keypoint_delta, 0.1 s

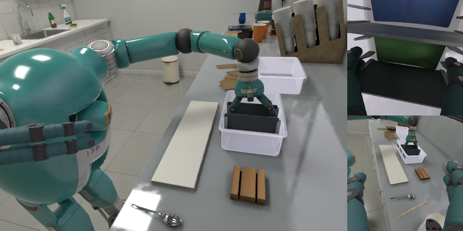R -191 188 293, 64 29 71, 77 -25 -58, 126, tips 0 -75 146, 12 74 147, -12 74 147. L 232 435 682, 13 99 -4, -96 14 25, 126, tips 0 76 145, 12 -76 146, -12 -76 146. Base. Camera 482, -4 51 86, 100 8 0

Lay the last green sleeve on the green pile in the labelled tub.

R500500500 L500471500500500500500500500t500496501i500502500m500504501 B500500500
